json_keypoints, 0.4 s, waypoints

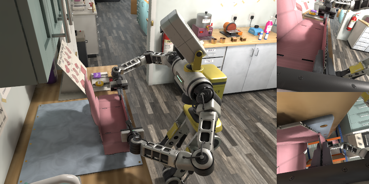R 413 -171 35, -5 91 -41, -100 -5 0, 2. L 407 101 37, 1 -96 -28, -100 -1 0, 2. Base. Camera 537 993 842, -16 -82 -55, -98 19 1
{"right": {"points": [418.2, -280.7, 84.5, 423.7, -170.8, 35.4, 401.7, -171.9, 35.4]}, "left": {"points": [405.7, 216.1, 70.4, 396.3, 100.7, 37.1, 418.6, 101.0, 37.1]}, "base": [0.0, 0.0, 0.000]}

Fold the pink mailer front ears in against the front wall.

{"right": {"points": [418.1, -280.5, 84.8, 434.1, -170.1, 35.6, 391.2, -172.3, 35.5]}, "left": {"points": [405.9, 216.1, 70.5, 397.7, 100.7, 37.2, 417.7, 101.0, 37.1]}, "base": [-0.1, 0.0, 0.000]}
